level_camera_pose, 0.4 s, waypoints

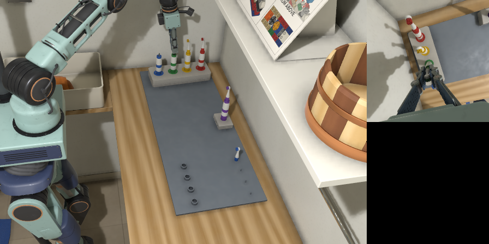R 24 960 1459, 15 99 3, 22 0 -98, 13. Base. Camera 1132, 4 69 72, 100 -6 0
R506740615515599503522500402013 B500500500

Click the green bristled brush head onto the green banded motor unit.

R506743614515599503522499402000
